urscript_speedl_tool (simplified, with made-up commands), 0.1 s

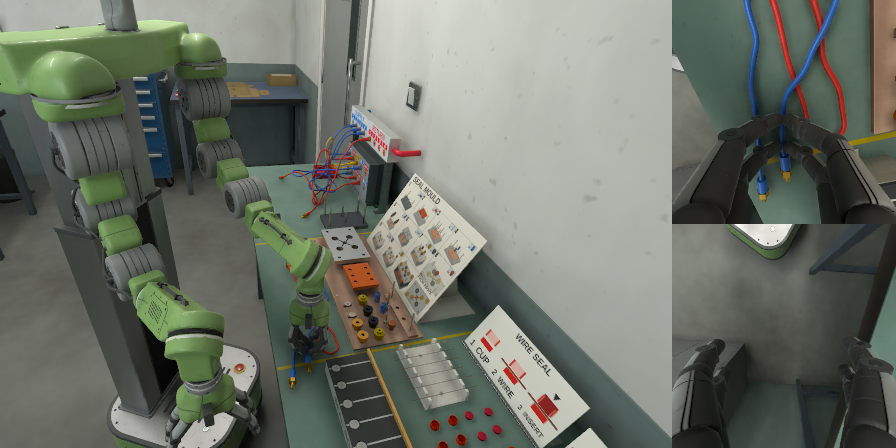R -180 704 397, 0 100 0, 94 0 35, 126, tips 18 -74 147, 18 74 147, -18 74 147, -18 -74 147. L -20 739 639, 0 100 1, 100 0 -1, 0, tips 18 6 148, 18 -9 148, -18 -9 148, -18 8 148. Base. Camera 756, 3 52 85, 100 -6 0

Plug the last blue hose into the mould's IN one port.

right: speedl(in_tool([0.000, 0.000, 0.000, 0.00, 0.00, 0.00]), a=5)
right: rq_move(0)
right: set_thumb([0.000, 0.000, 0.000])
right: set_index([0.000, 0.000, 0.000])
right: set_middle([0.000, 0.000, 0.000])
right: set_ring([0.000, 0.000, 0.000])
left: speedl(in_tool([0.000, 0.000, 0.000, 0.00, 0.00, 0.00]), a=5)
left: rq_move(222)
left: set_thumb([0.000, 0.042, 0.001])
left: set_index([0.000, -0.049, 0.006])
left: set_middle([0.000, -0.047, 0.006])
left: set_ring([0.000, 0.047, 0.006])
set_base([0.000, 0.000, 0.00])
